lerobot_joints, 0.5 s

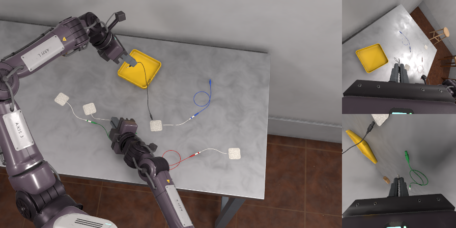R joints 48 -14 -79 65 -24 -23 -7, 414 384 33, 21 81 -55, -66 -29 -69, 4. L joints -24 123 -5 85 -14 51 -59, 552 449 194, 38 -50 -78, -27 -87 42, 3. Torso joints 673. Camera 62 -177 1634, 29 26 -92, 74 -67 4
{"right_j1.pos": 47.9, "right_j2.pos": -14.4, "right_j3.pos": -79.1, "right_j4.pos": 65.0, "right_j5.pos": -24.4, "right_j6.pos": -23.0, "right_j7.pos": -6.6, "right_grip.pos": 3, "left_j1.pos": -23.8, "left_j2.pos": 122.6, "left_j3.pos": -4.7, "left_j4.pos": 84.5, "left_j5.pos": -14.0, "left_j6.pos": 51.4, "left_j7.pos": -58.9, "left_grip.pos": 3, "t1.pos": 672.7}

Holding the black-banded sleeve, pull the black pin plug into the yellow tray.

{"right_j1.pos": 49.3, "right_j2.pos": -14.9, "right_j3.pos": -81.1, "right_j4.pos": 62.2, "right_j5.pos": -21.4, "right_j6.pos": -20.6, "right_j7.pos": 10.0, "right_grip.pos": 0, "left_j1.pos": -38.5, "left_j2.pos": 128.5, "left_j3.pos": 0.3, "left_j4.pos": 81.3, "left_j5.pos": -10.8, "left_j6.pos": 31.5, "left_j7.pos": -59.4, "left_grip.pos": 0, "t1.pos": 671.7}
